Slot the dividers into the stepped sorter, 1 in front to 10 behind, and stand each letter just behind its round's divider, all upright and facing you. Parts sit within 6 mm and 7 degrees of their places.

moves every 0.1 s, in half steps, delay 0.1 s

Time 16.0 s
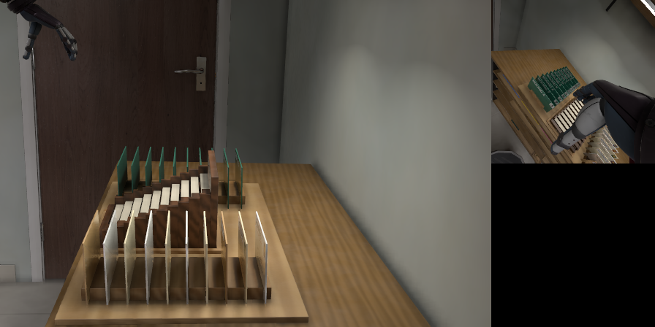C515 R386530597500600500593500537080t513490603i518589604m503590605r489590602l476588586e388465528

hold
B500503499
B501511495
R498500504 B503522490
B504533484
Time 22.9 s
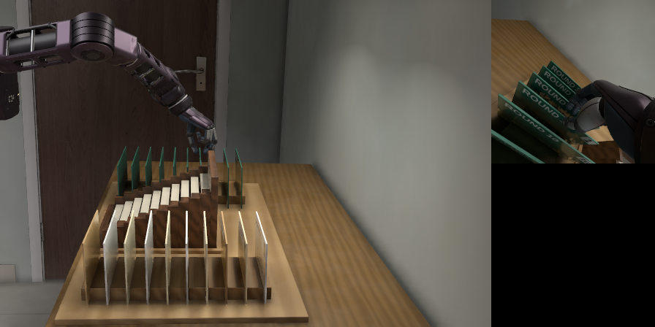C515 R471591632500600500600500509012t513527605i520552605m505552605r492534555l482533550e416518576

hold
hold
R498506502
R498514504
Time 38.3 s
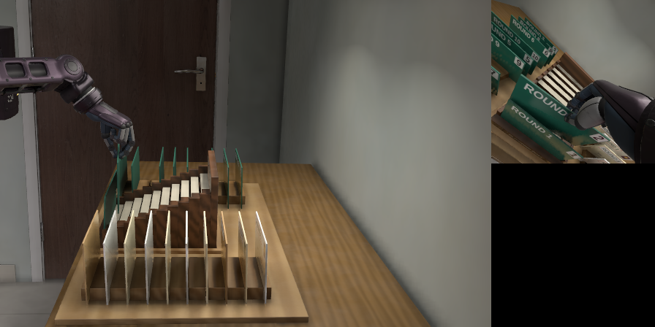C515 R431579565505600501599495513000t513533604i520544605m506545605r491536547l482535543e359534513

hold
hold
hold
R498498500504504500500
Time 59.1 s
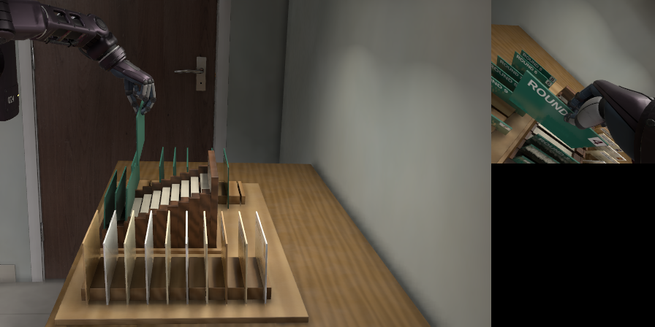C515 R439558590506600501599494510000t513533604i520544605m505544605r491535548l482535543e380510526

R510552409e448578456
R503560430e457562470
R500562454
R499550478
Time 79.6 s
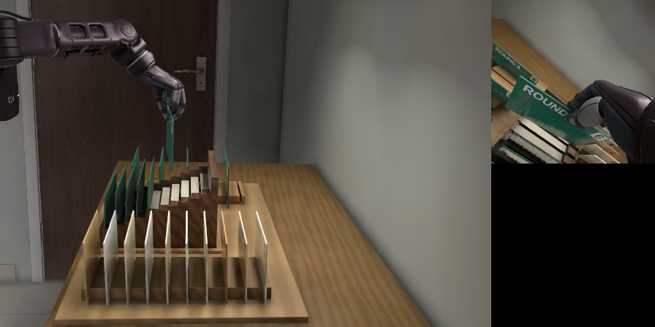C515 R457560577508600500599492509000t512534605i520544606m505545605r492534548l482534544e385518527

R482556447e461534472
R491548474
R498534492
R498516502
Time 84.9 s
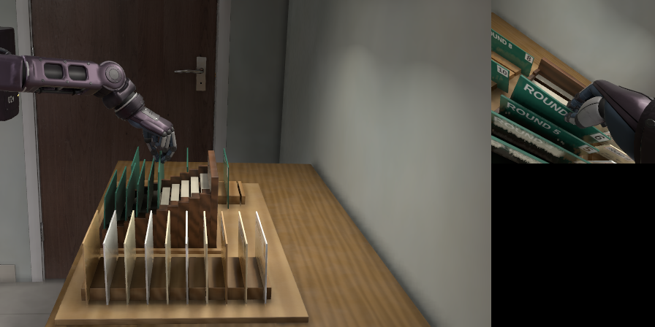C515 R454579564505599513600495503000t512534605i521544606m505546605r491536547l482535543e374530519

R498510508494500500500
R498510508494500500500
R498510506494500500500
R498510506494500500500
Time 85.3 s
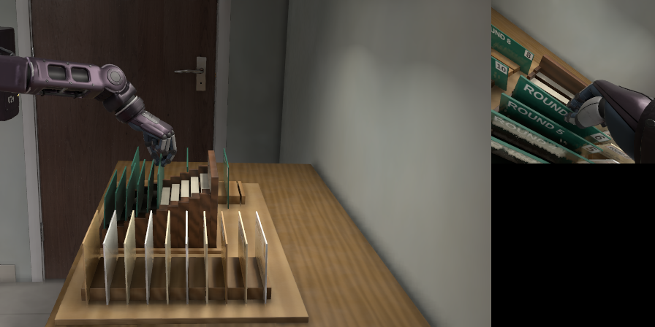C515 R454581565506599510600494501000t512534605i521544606m505546605r491536547l482535543e375530519

R498510508494500500500
R498510510494500502500
R498510508492500502500
R500508508492502502500
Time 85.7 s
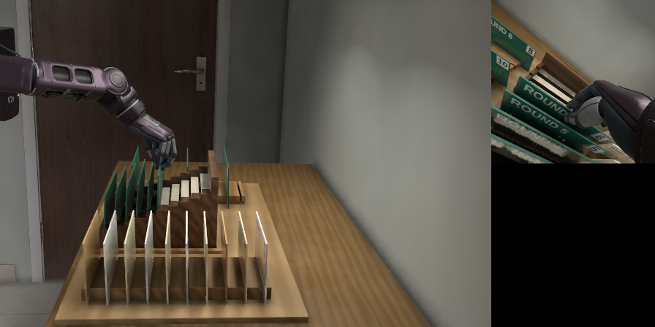C515 R454584566505600506600495501000t512534605i521544606m505546605r491536547l482535543e377530520

R500504508
hold
R498500502
Ri497492497m500494497
hold
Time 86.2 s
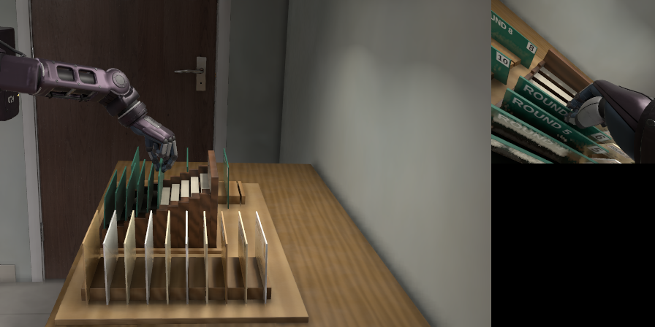C515 R454585567504600502600496501000t512534605i521544606m505546605r491536547l482535543e379530521

Rt501507497i499495498m500496498
R502500502t500501500i501499500m500499500
Rt500498500i501502500m500502500
R502500502t500497500i500505500m500504500
R502500502t500496500i501507501m500505500
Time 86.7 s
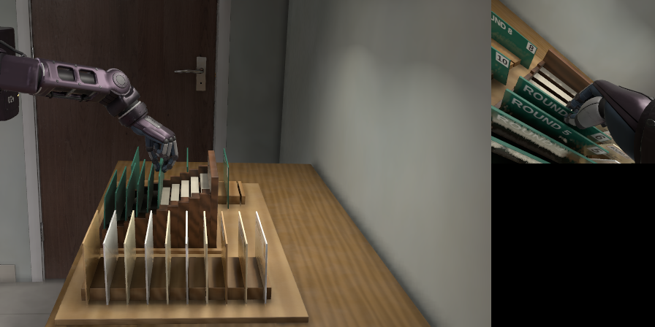C515 R455585567504600502600496501001t512532605i521545606m505546605r491536547l482535543e379530521

Ri500504500m500503500
R502492502i500502499m499500500r500500501l500500501
R500474502t501500500i499500499m500499500r500499504l501498502
R496452510498498502500r500499503l500498504e498476502
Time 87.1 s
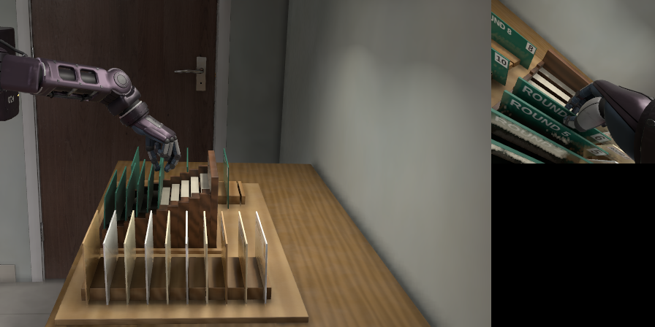C515 R455585567504600502600496501009t512529605i521550606m505550605r491536547l482535543e380530522

R489434527498494504500r500499505l500499503
R480430551496490504500t500498500i500502500m500502500r500499504l500500502
R467446578496488506500r500499504l501500504
R458468598496490506500m500502500r500500502
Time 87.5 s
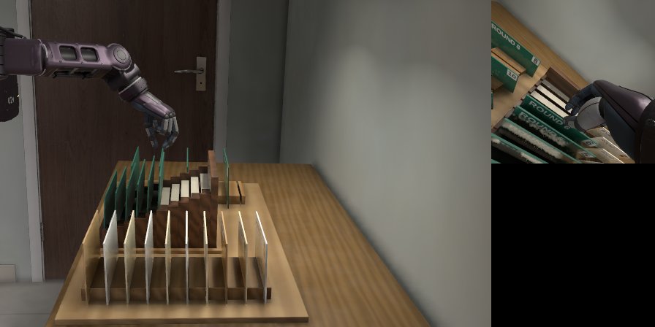C515 R452572574501600501600498506010t513528605i520551606m505550605r491534553l482533547e380524523

R455488606r500500502l501499502
R453500608l500500501
R455512606e556476554
R455520606e559468563
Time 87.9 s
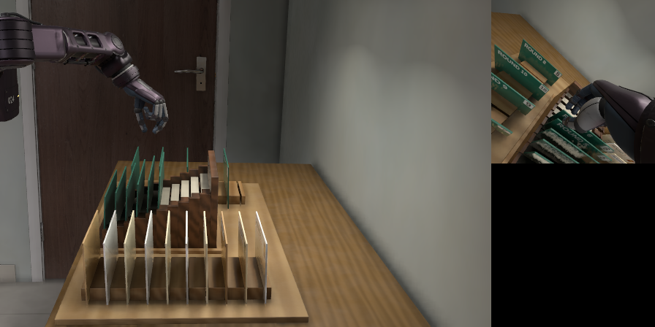C515 R443570595499600499600501509012t512527605i520552606m505552605r491534556l482533550e389519530

R455528606502498500500e558454581
R457534604e556454594
R458542598500500500500e559472601
R462552588e555490604
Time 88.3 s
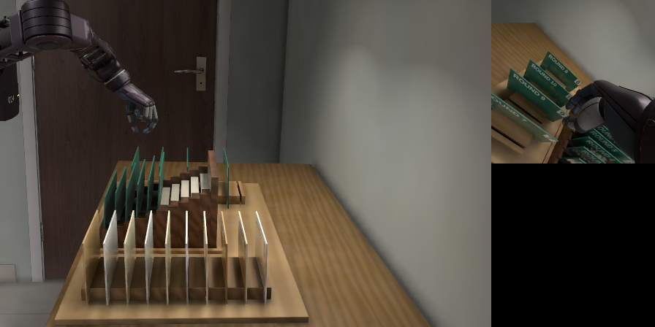C515 R435575614500600500600500510012t512527605i520552606m505552605r491534556l482533550e402510547

R471562565e544512584
R480560543
R489546521
R494528508
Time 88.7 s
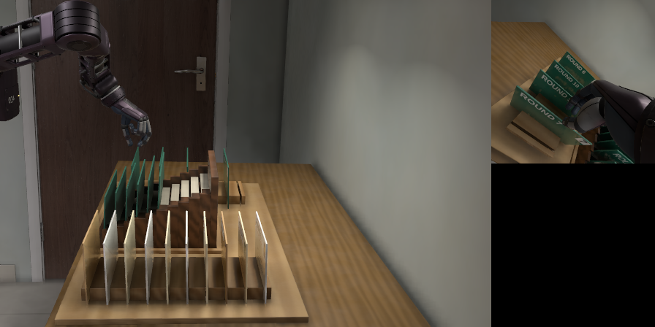C515 R429588628499600499600501509012t512527605i520552606m505552605r491534556l482533550e411512565

hold
R498502502
hold
hold
R498508500
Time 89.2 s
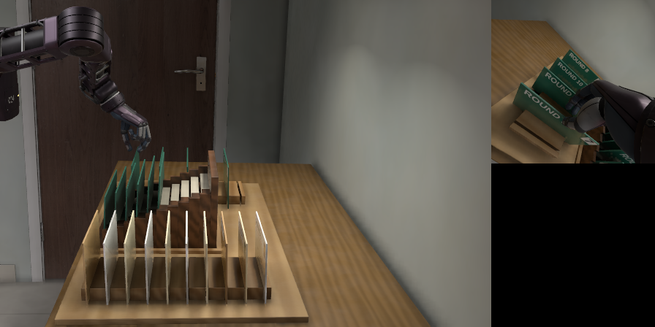C515 R429590629499600500600501509012t512527605i520552606m505552605r491534556l482533550e413515567

R498516500
R498528500
R500534500t500506500i500494500m500495500
R500528502
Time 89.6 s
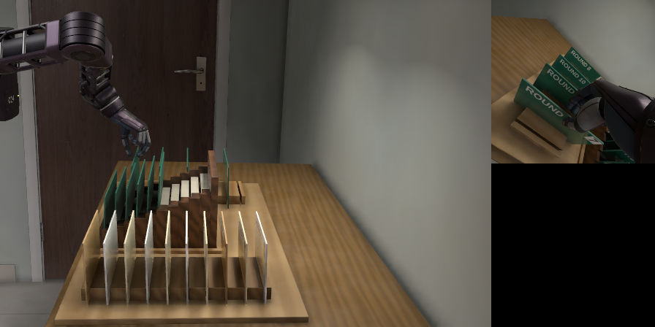C515 R428594628499600500600501509012t512527605i520552606m505552605r491534556l482533550e414517567

R498516502t500506500i500493500m500495500
Rt500506500i500493500m500495500
Rm500495500
Rt500505498i499497499m500499499
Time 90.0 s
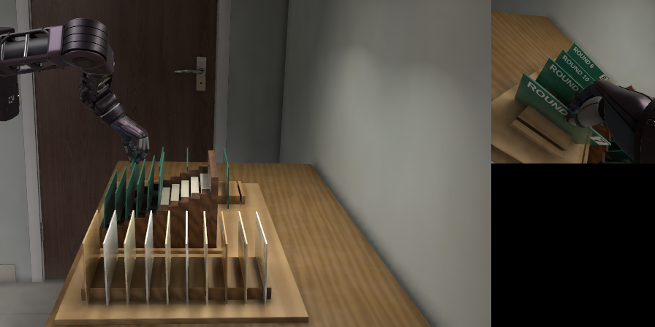C515 R429598628499600500600501509001t512532605i521546606m505546606r491534556l482533550e415520568

Rt501510496i498496498m500498498r500500498l500500499
Rt502515494i498494497m500496497l501500498
R500498502i498493497m500495497r500500497
R498488502l501500498
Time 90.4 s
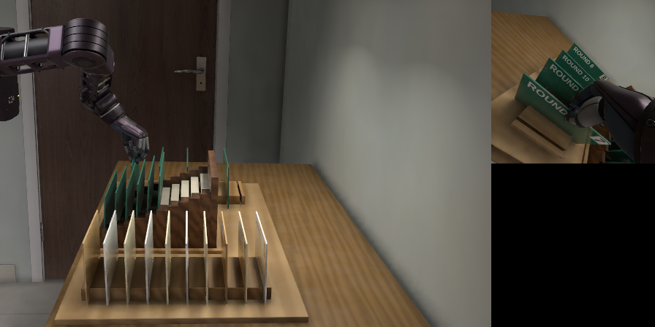C515 R428598628499600500600501509000t512534605i521545606m505546605r491534554l482533549e415521568

R498472502r500500498l500500498
R498446500r500500498l500500498
R502422498e473426489
R506404490500500498500r500500498l500500498e459404484
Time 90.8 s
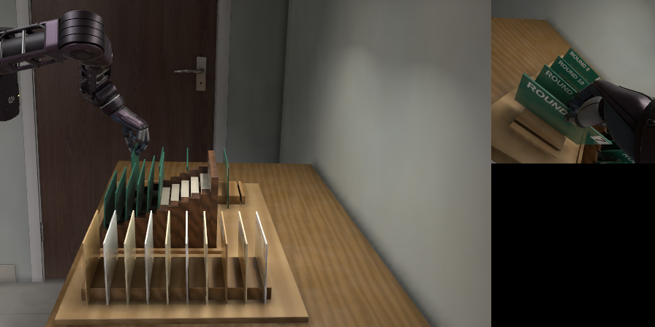C515 R429590628499600500600501509000t513534605i520545606m506546605r492534552l482533546e413516566

R509390482e447406470
R517388471500500496500r500500498l500501498
R526394459500502494500
R540410444500502492500r500501498
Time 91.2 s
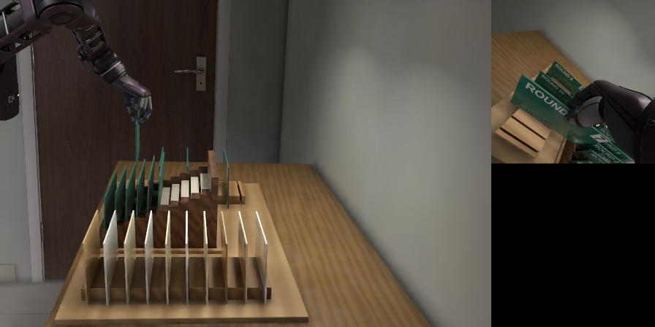C515 R432568623502600500600498509000t512534605i520545606m506546605r492533550l482534544e403499560

R549424434500502492500
R557444421500502494500
R562460413r500501499l500501499
R564476407
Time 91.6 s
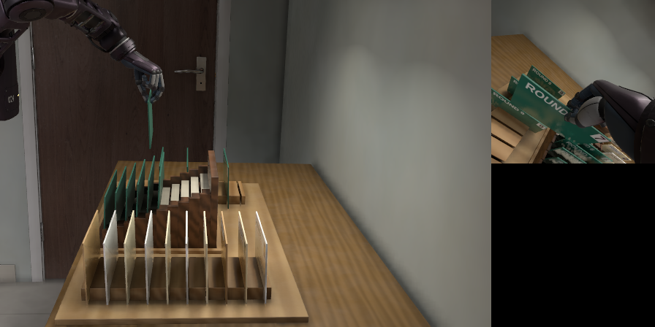C515 R443554608506600500600494508000t512534605i520545606m506546605r492534548l482534544e393497546

R562490405498500498500
R556504399
R548516400
R535532398
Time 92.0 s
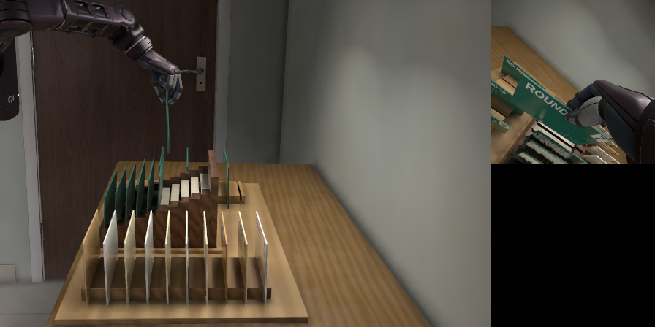C515 R455553588507600500599493508000t512534605i520545606m506546605r492535548l482535543e387504534

R522548405r500501499e472560455
R507562424e474566459
R498566448
R497554474
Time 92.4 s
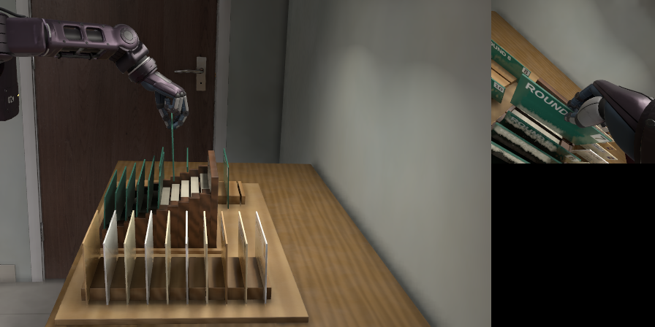C515 R459564569507600500599493508000t512534605i520545606m506546605r492536547l482535543e381516525

R498534494
R498516504
hold
hold
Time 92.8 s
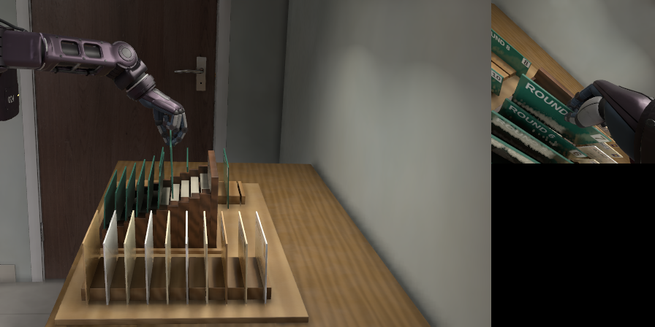C515 R459570567507600500599493508000t512534605i520545606m506546605r492536547l482535543e380521523

hold
R496498500504502502500
R494496496512506505500
R494496490518508509500
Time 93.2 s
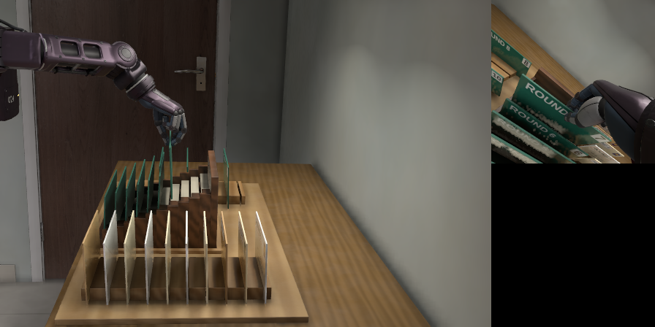C515 R459570567507600500600493507000t512534605i520545606m506546605r492536547l482535543e380521523

R496500490516506509500
R496506496
R498510498504500502500
R502508498502494500500
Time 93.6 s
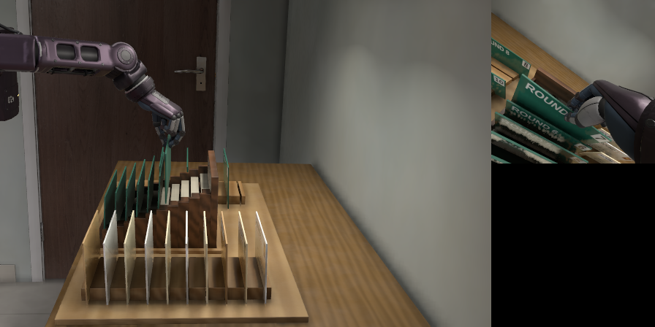C515 R458571566501599511600498503000t512534605i520545606m506546605r492536547l482535543e378522522

R506504498502486500500
R508502498502482500500
R504504498500488500500
R500506498
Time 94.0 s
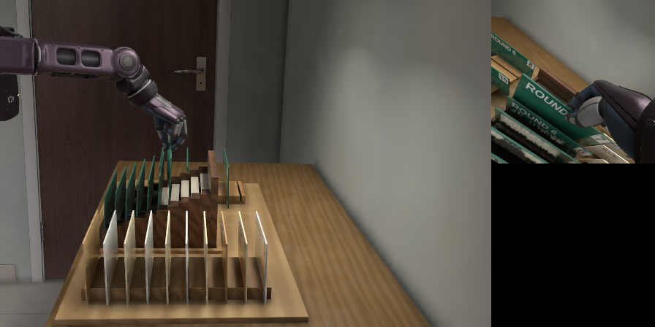C515 R459572565500599512599499512000t513534605i520545606m506546605r492536547l482535543e378523522

R498510498
R500512498
R500510498
R500510500500504500500
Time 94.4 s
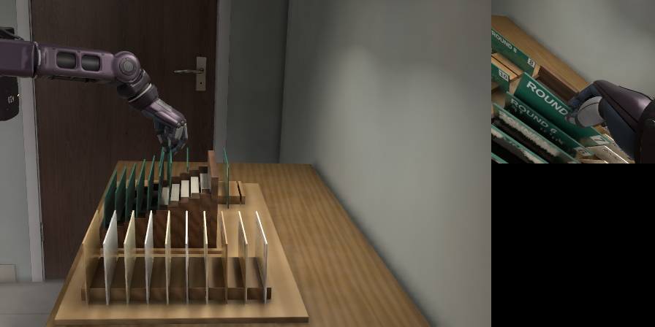C515 R460575564500599512599499513000t513534605i521545606m506546605r492536547l482535543e379524522

R500512500500510500500
R500512502498512498500
R498510504496510498500
R498510506496506500500
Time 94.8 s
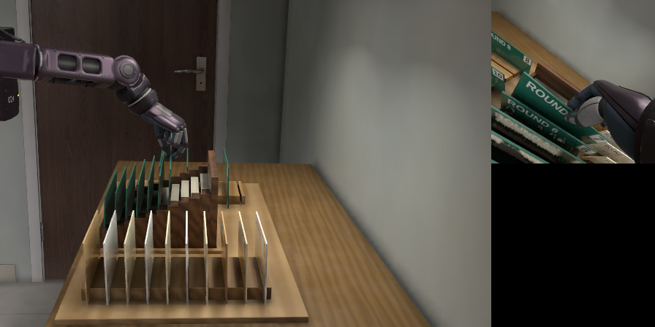C515 R460577564501599511600498506000t513534605i521545606m506546605r492536547l482535543e379525522

R498510508496502500500
R498510508496500500500
R498508508494500498500
R498508508494500498500
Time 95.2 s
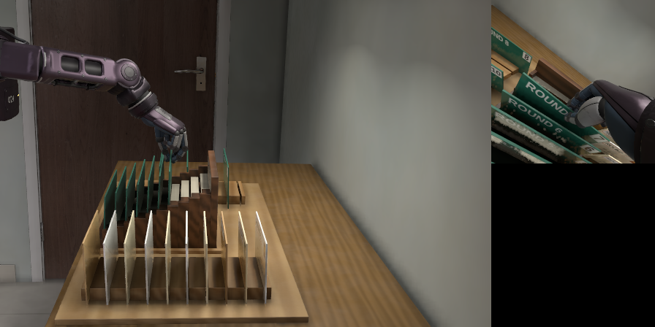C515 R460579565501600509600498505000t513534605i521545606m506546605r492536547l482535543e380525523

R498508510494500500500
R498510510494500502500
R498510508494500502500
R498508508494500502500
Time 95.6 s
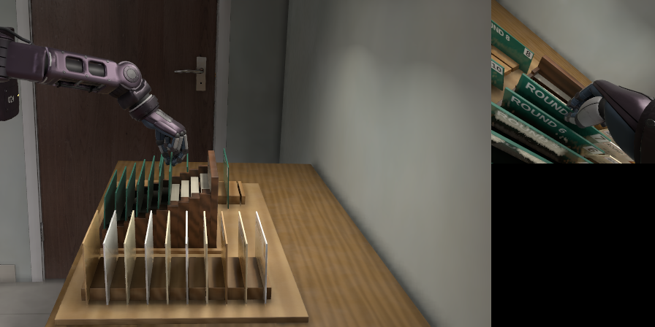C515 R460581566501600504600499505000t513534605i521545606m506546605r492536547l482535543e382525524

R498508508494500502500t503513495m499494497
hold
R498502504498500500500
hold
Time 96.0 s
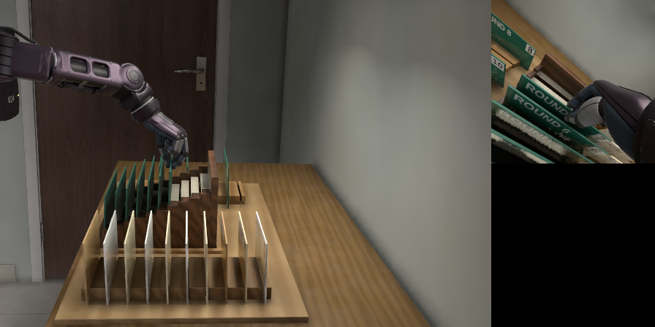C515 R460583567500600501600500505000t513535605i521545606m505546605r492536547l482535543e384524525

hold
R500498502t502510496i498494498m500495498
R504500502t501504499i499498499m500498499
Rt500499500i500501500m500501500
R502500502t500497500i500503500m500503500
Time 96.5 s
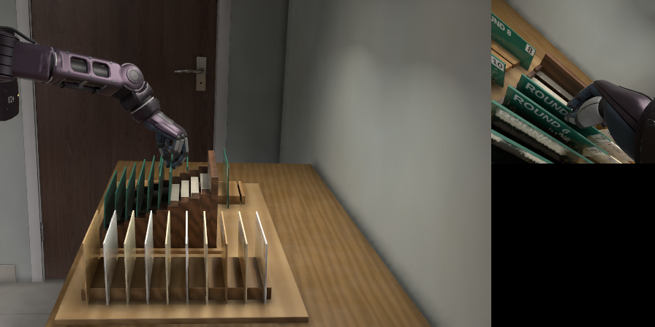C515 R460583567500600501600500505000t513534605i520545606m505546605r492536547l482535543e384524525

Rt500496500i500505500m500505500
R502496502i500504500m500503500
R502482502m500501500
R500462504m500499500r500499502l500500501
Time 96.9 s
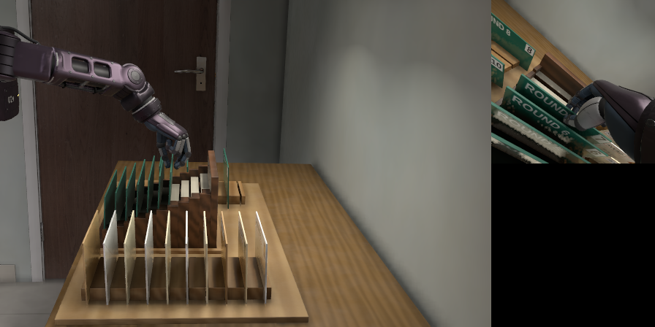C515 R461583567500600501600500505007t512530605i520549606m505550605r492536547l482535543e385524525

R505442518500498500500r500498502l500500502
R512432536498496500500t500498500i500502500m500502500r500498503
R523440563498494500500r500499505l501498504
R532458587498494500500l500499503
